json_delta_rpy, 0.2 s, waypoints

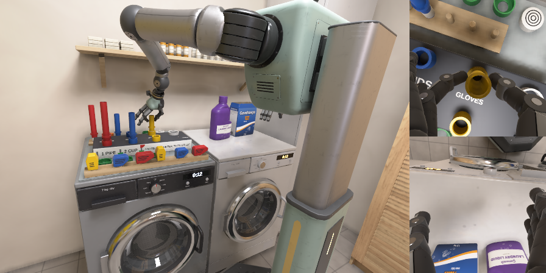R 325 -351 211, 0 0 -100, 0 100 0, 126, tips 0 -75 145, 23 74 147, 0 74 147, -23 74 147. L 708 212 159, 46 5 -89, 9 -100 -1, 27, tips 0 23 144, 23 -82 144, 0 -21 146, -23 -78 145. Base. Camera -304 613 409, 75 -58 -30, -59 -80 6

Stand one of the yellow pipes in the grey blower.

{"right": {"position": {"x": 0.2, "y": 0.3, "z": 0.1}}, "left": {"position": {"x": 5.3, "y": -0.3, "z": -19.1}, "rotation": {"roll": -0.7, "pitch": 6.9, "yaw": 0.0}, "grip": 0.40, "thumb": {"thumb_x": 0.0, "thumb_y": 13.8, "thumb_z": 1.0}, "index": {"index_x": 0.0, "index_y": -11.5, "index_z": -7.2}, "middle": {"middle_x": 0.0, "middle_y": -12.9, "middle_z": 0.0}, "ring": {"ring_x": 0.0, "ring_y": -14.5, "ring_z": -7.7}}, "base": {"forward": -0.2, "left": -0.1, "turn_left": 0.0}}
